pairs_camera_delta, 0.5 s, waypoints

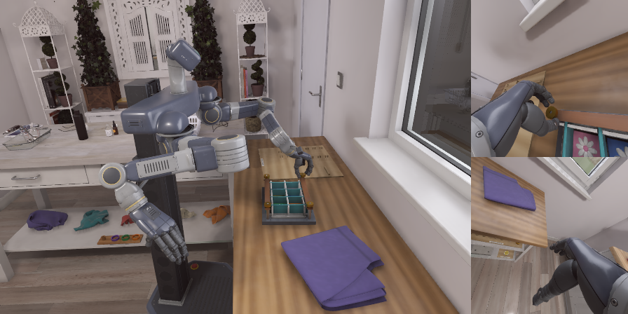R -186 245 852, 6 92 40, 90 13 -42, 96, tips 15 -12 123, 21 106 124, 4 106 125, -13 107 122, -28 104 102. L 308 77 1445, 10 91 41, -87 28 -40, 32, tips 15 -23 124, 24 -70 125, 6 -70 125, -10 -40 66, -21 -39 59. Base. Camera 755, -5 -92 -40

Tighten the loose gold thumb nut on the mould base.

R: position x=+0 y=+1 z=+0 rotation rx=+0.1 ry=+0.1 rz=-0.1 | L: position x=-1 y=+1 z=+0 rotation rx=-1.6 ry=-28.6 rz=-12.1 grip=+1 thumb thumb_x=+0 thumb_y=+0 thumb_z=+0 index index_x=+1 index_y=+0 index_z=+1 middle middle_x=+0 middle_y=+0 middle_z=+0 ring ring_x=+0 ring_y=+0 ring_z=+0 little little_x=+0 little_y=+0 little_z=+0 | base forward=+0 left=+0 turn_left=+0.0
